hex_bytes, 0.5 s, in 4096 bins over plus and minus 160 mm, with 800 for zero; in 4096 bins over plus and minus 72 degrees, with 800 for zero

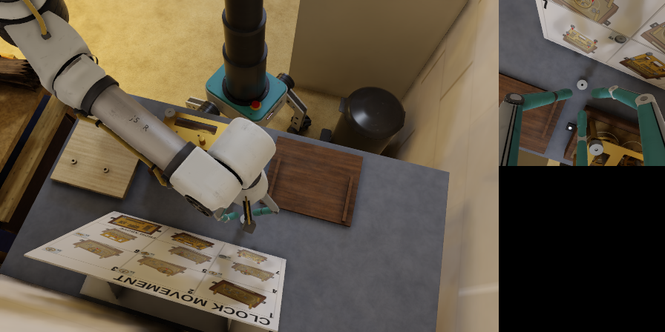R -11 791 229, 0 100 0, -92 0 39, 35, tips 0 -24 199, 21 12 199, -20 12 199. Base. Camera 872, 0 93 38, 100 0 0

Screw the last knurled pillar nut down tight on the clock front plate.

7FF80A94F800800800CCF800800800800800800800800800800800800
